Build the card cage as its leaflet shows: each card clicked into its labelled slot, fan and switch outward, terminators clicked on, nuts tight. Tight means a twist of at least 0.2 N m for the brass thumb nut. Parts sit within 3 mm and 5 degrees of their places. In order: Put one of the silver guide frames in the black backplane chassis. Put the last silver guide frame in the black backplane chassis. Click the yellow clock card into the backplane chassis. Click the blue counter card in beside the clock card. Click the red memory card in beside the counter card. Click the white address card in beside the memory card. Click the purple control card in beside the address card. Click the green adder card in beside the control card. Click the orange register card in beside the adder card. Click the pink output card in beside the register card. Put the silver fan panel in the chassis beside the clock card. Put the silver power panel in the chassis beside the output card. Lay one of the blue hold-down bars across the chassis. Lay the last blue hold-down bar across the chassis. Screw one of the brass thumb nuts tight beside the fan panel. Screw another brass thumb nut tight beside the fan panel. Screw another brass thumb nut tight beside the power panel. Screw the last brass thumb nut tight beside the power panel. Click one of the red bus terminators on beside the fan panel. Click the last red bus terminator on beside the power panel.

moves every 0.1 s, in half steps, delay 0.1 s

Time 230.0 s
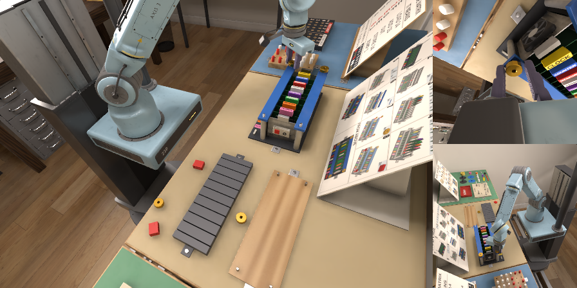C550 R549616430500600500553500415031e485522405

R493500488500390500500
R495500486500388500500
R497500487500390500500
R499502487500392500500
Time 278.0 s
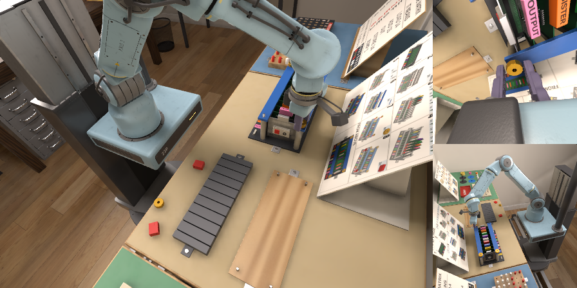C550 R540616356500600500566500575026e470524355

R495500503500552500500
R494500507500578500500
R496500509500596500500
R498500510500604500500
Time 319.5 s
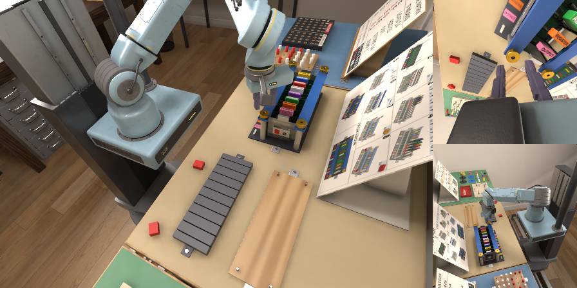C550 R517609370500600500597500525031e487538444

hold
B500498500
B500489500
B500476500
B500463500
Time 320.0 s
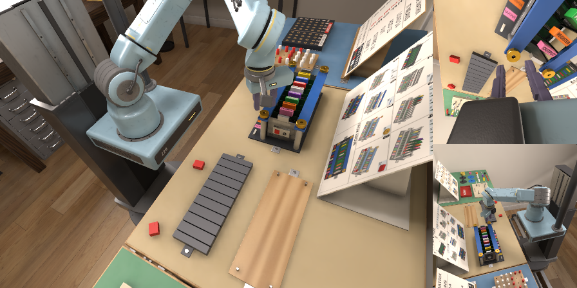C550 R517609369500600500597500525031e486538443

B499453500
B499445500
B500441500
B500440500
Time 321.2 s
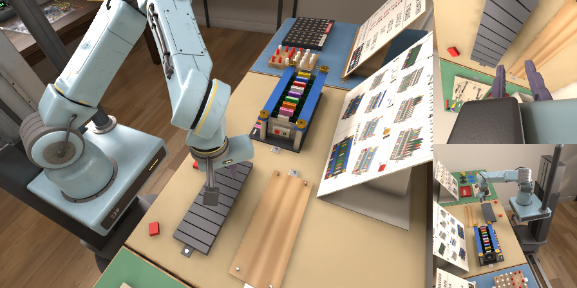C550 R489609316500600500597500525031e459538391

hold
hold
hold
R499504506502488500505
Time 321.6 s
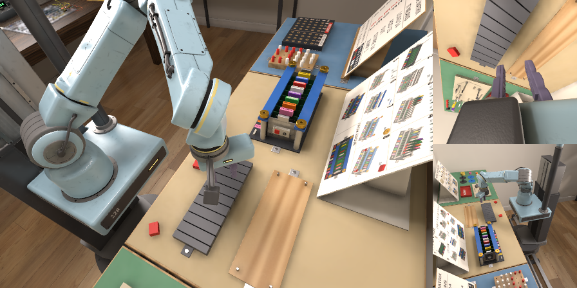C550 R489609317500600500597500525031e459538391

R496508516505474503500
R491514529511452507500
R488520540516430510500
R485522548517414514500
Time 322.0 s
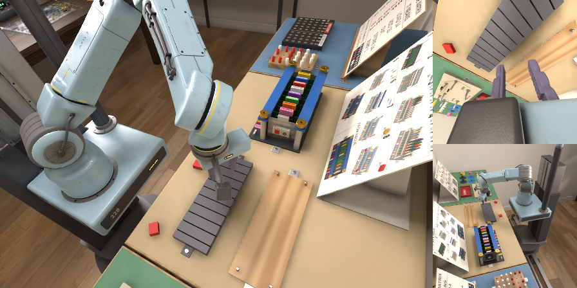C550 R488611322496600505586501551036e457534389

R484524552516406518500
R481526553513402522500
R482526551511402525500
R482524551506402526500
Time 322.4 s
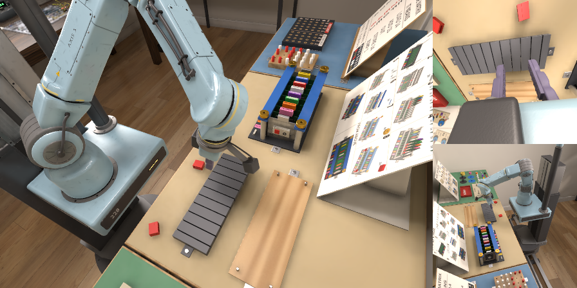C550 R483618334474596505521500598036e451527386

R483524545500404525500
R485524546495404523500
R487524546490402524500
R490524543487404522500
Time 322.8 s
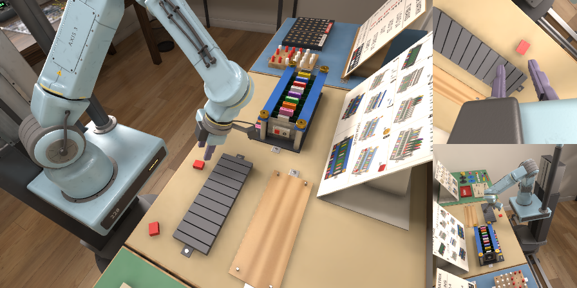C550 R480622343462591482457501590036e448528392

R490524541483406519500
R492528535485420513500
R495530523488440507500
R498534510491464504500
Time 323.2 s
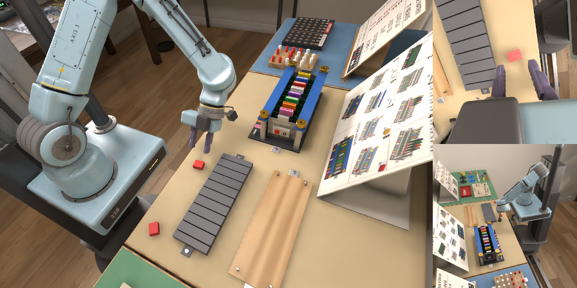C550 R478628351474583450411500545036e439531405

R498532501495484503500
R499520498
hold
hold
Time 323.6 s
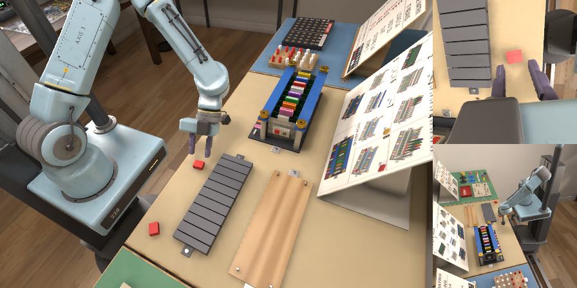C550 R478634352479581445406499534036e438535410

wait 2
R499506496
R496514491500502498500
R493522486
R492526484
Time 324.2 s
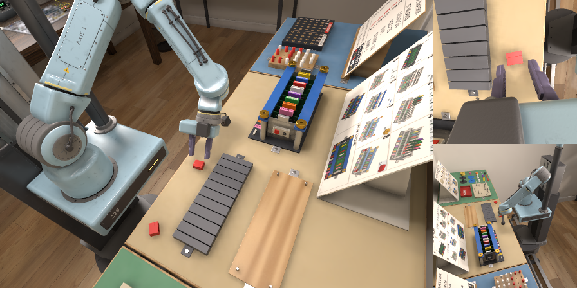C550 R478635351479581445406500535036e439536410

R493522486
R492516492
R495508497
hold
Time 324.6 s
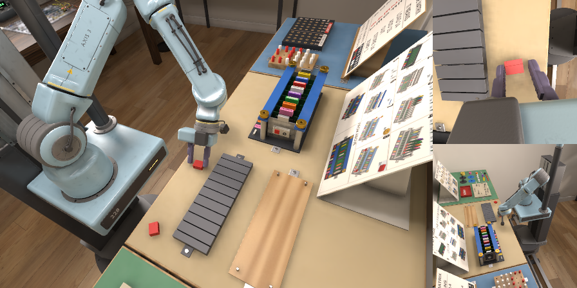C550 R476640348480581445406500535036e442539410

R500500500
hold
R500500500498500500464
hold
hold
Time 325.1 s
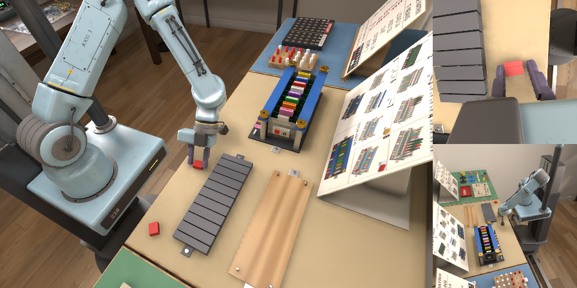C550 R476640348480581445406501535030e442539411

hold
hold
hold
R500498500
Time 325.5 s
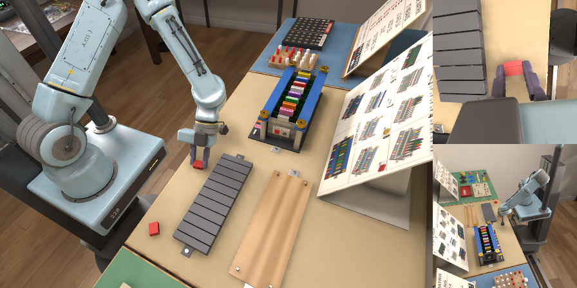C550 R476640348480581445406501535027e442539411

R500486500
R500468500
R500440500
R500416500
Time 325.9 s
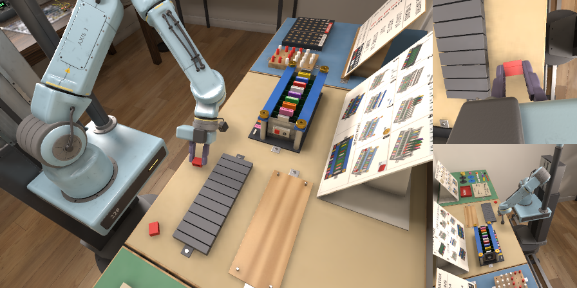C550 R476635348480581445406501535027e440537410

R500400500
R500396500500500500500
R503412505502492500500e446442459
R511432513506480499500e450448458
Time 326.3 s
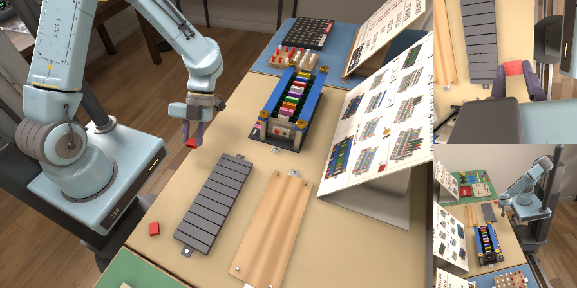C550 R476612348481582445405500533027e425520402

R523460526513460499500
R532486540519440498500
R541498553527422500500
R543502561530412505500
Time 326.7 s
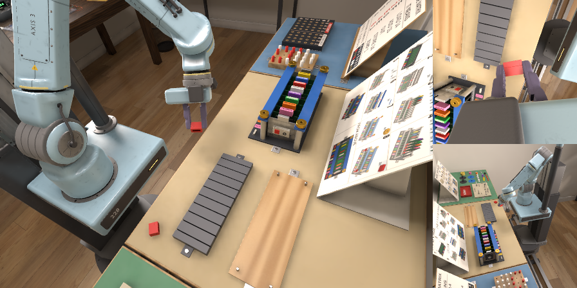C550 R481606355500588452400499498027e418513394

R541502561529412509500
R539502561528414513500
R534502555523420516500
R531502550518426519500
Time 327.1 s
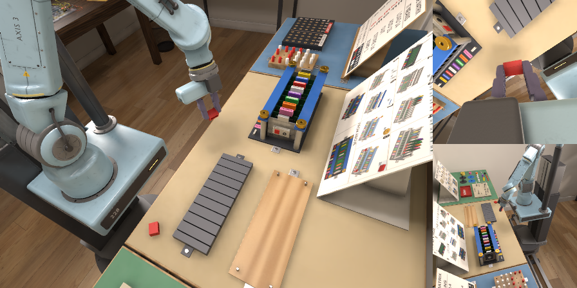C550 R490607368517596478422499437027e418506377

R527502550516428520500
R528502548513428522500
R526502547509426525500
R527502550506420528500e556526507
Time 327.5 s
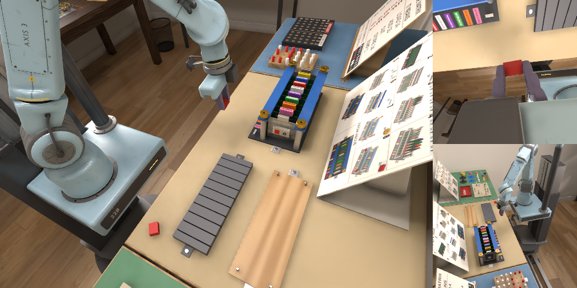C550 R496607379508600497467499406027e427507370

R530502554501414531500
R532502557497408532500
R533502553493406531500
R534500549487406530500
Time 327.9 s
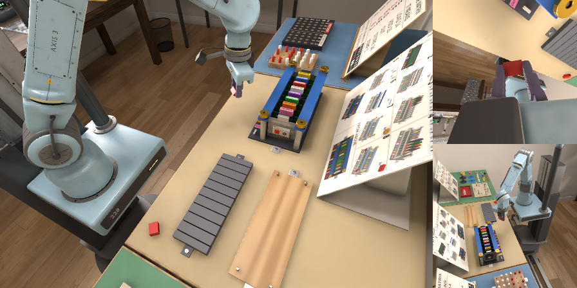C550 R503607390486599494532499405027e441514373

R536500549481406526500
R538500550477408521500
R540498550471406518500
R540498548471408512500e510552570
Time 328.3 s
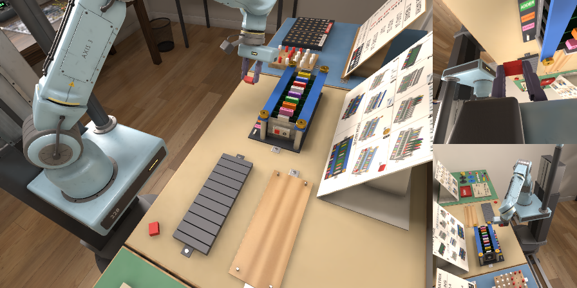C550 R512606401481592467587500450027e453527383

R544498547470408507500
R547496552467406502500
R549496553468408495500
R548494557470406489500
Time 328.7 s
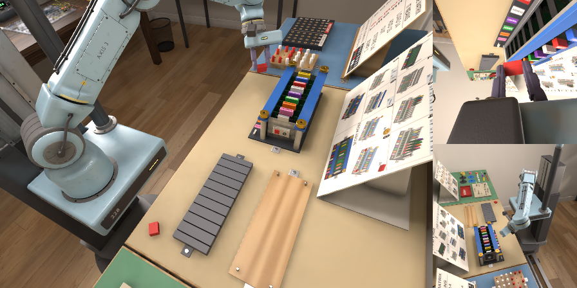C550 R523606413516579441597500525027e453538399

R550496559471406485500
R548500558475412482500
R539504552482422481500
R528522539489442485500
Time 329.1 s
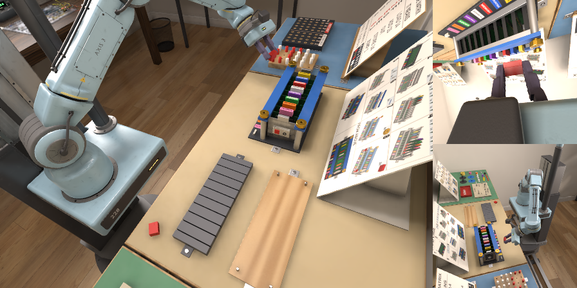C550 R534606426561563452561501579027e447536404

R515548524496464491500
R507574512499480496500
R501586502
R510584494
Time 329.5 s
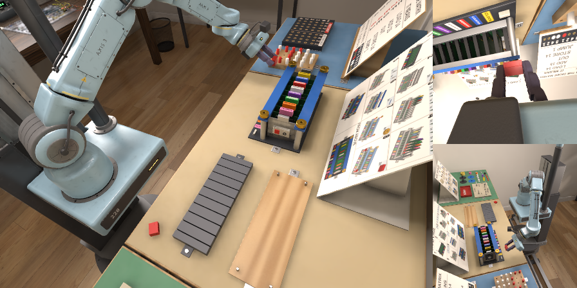C550 R536617429572559462547500588027e448539406

R520570486
R524550485
R523534489
R514516493
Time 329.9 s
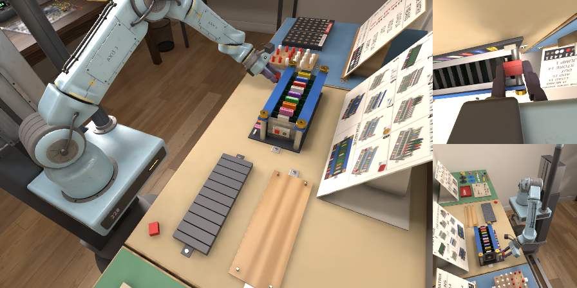C550 R540631427571559462547500588027e453548409

hold
hold
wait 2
R503506497500502500500
R506514493500504500500
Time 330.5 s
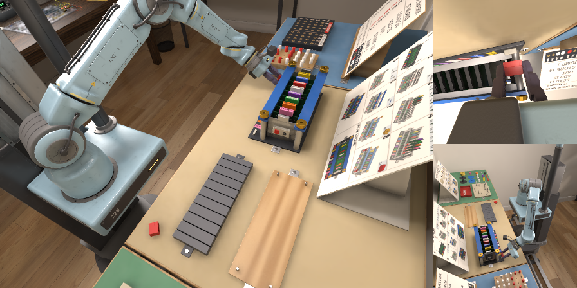C550 R541632426571559462547500588027e454550409

R505518495
R502516499
R500510500
hold
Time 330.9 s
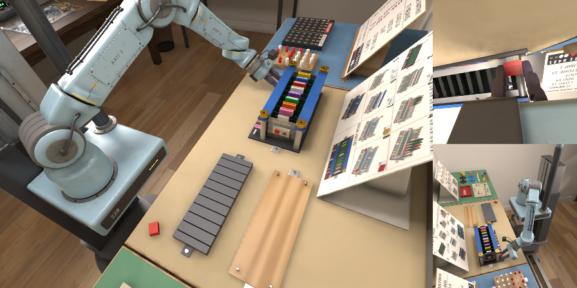C550 R542635425571559461548499587027e456553410

R500506500500502502500
hold
R500502498
hold
